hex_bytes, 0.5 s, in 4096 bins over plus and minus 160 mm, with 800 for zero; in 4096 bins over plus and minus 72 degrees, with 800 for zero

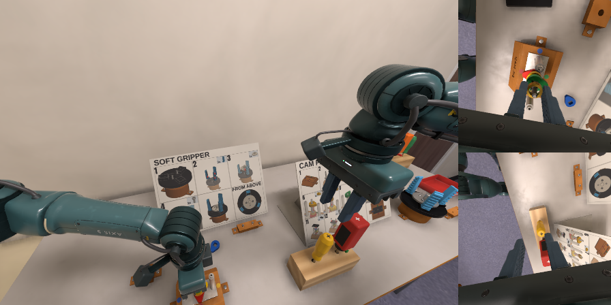R 204 254 214, 0 100 1, -30 -1 96, 34. L -82 476 179, 0 100 1, -30 -1 95, 24. Base. Head -8 32. Camera 592, 0 53 85, 100 0 0

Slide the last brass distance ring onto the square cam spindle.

800800800800800800B207F57FA8D7800800800DB4800800800800800
